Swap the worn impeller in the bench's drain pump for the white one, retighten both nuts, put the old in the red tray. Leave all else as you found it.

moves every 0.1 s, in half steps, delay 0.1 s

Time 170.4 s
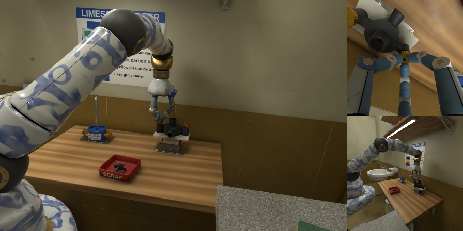C519 R496571459500600501400500509011t500487643i513506644m488506644e477498380

R501506497497606499500t500523485i469483473m531483473
R500506496500606500500t500524484i468482472e487492506
R500506496500604500500m532482472
R498506497497604499500t500525483i467481470m533482470
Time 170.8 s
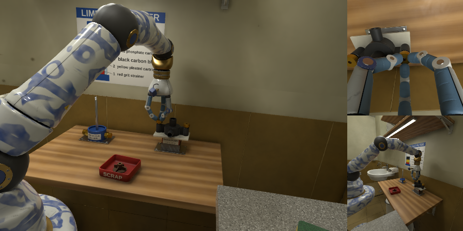C519 R496571459500600501436499576011t500487643i513507644m488506644e473496382

R498506497497606499500i466481469
R498506497497606499500t500526482i465481468m534481468
R498506497498606501500t500527481i465480467m535481467
R497506495500604500500
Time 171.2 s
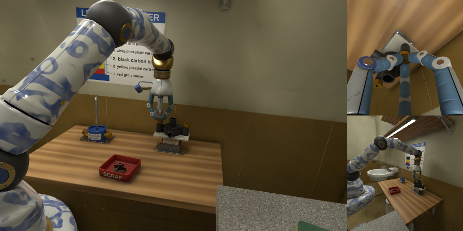C519 R497571459500600501518499598011t500487643i513507644m488506644e468495384

R495506496499604498500e485496507
R496506498497604499500
R496506498498606501500
R495506499498606501500
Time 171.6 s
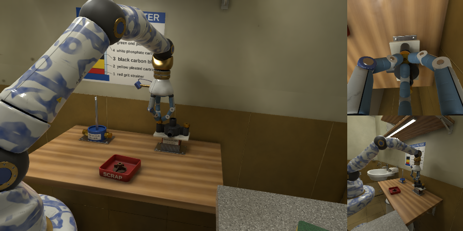C519 R497571459500600501582499557011t500487643i513507644m488506644e464494385

R495506499498604501500
R496506500498604501500
R496506500500606500500
R496506500500606500500
